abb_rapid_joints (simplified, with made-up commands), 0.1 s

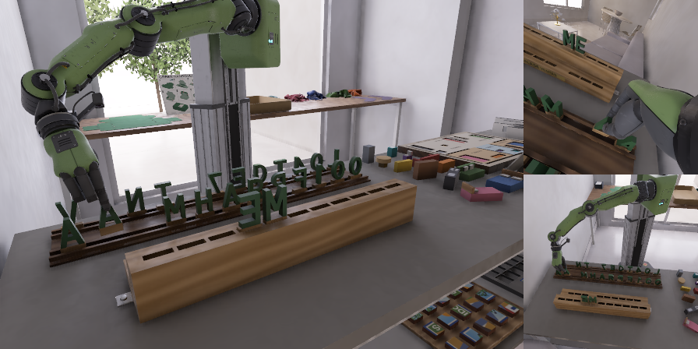R joints -51 77 29 53 109, 174 -759 92, 10 20 -97, 86 -50 -1, 2, tips 15 33 124, 16 57 126, 6 44 72, -10 40 64. Torso joints 709. Base. Camera 699 -1085 321, -48 82 -32, 87 50 -3
MoveAbsJ [-50.7,77.4,28.8,52.7,109.2], v10, fine, tool0;
g_MoveTo 2.4;
Set_thumb [14.7,33.0,124.4];
Set_index [15.8,57.0,126.0];
Set_middle [6.4,43.7,71.6];
Set_ring [-10.0,40.3,63.8];
Set_torso [709.3];
Set_base [0.0,0.0,0.0];

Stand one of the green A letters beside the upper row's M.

MoveAbsJ [-51.7,80.9,31.1,53.9,112.8], v200, fine, tool0;
g_MoveTo 0.0;
Set_thumb [14.9,35.8,124.5];
Set_index [16.5,54.2,125.8];
Set_middle [6.4,43.0,71.7];
Set_ring [-10.0,40.3,63.7];
Set_torso [710.9];
